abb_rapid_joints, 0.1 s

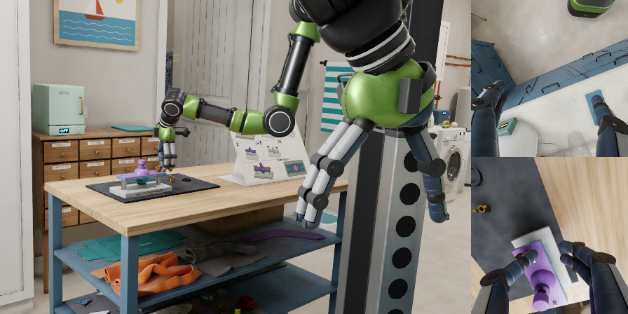R joints 14 5 98 -35 -83 -120, 498 -388 104, 0 -1 -100, -25 97 -1, 33, tips 0 -26 146, 12 23 147, -12 23 147. L joints 56 64 31 -36 -115 -66, 402 799 296, 0 0 -100, -100 0 0, 126, tips 0 75 145, 12 -74 147, -12 -74 147. Torso joints 775. Base. Camera 656 1206 420, -24 -95 -17, -97 24 6
T_ROB_R: MoveAbsJ [13.8,4.9,98.1,-35.0,-82.8,-120.4], vmax, fine, tool0;
T_ROB_R: g_MoveTo 32.7;
T_ROB_R: Set_thumb [0.0,-26.4,145.9];
T_ROB_R: Set_index [11.5,23.5,146.5];
T_ROB_R: Set_middle [-11.5,23.3,146.6];
T_ROB_L: MoveAbsJ [55.9,64.2,30.8,-36.0,-115.3,-65.8], vmax, fine, tool0;
T_ROB_L: g_MoveTo 126.1;
T_ROB_L: Set_thumb [0.0,75.2,145.4];
T_ROB_L: Set_index [11.5,-74.1,146.5];
T_ROB_L: Set_middle [-11.5,-74.1,146.5];
Set_torso [775.2];
Set_base [0.0,0.0,0.0];

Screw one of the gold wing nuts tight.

T_ROB_R: MoveAbsJ [13.5,7.7,94.7,-34.7,-81.9,-120.3], vmax, fine, tool0;
T_ROB_R: g_MoveTo 28.1;
T_ROB_R: Set_thumb [0.0,-22.1,145.3];
T_ROB_R: Set_index [11.5,23.3,146.4];
T_ROB_R: Set_middle [-11.5,23.4,146.4];
T_ROB_L: MoveAbsJ [55.8,64.4,30.4,-36.0,-115.2,-65.6], vmax, fine, tool0;
Set_base [-0.1,0.0,0.1];
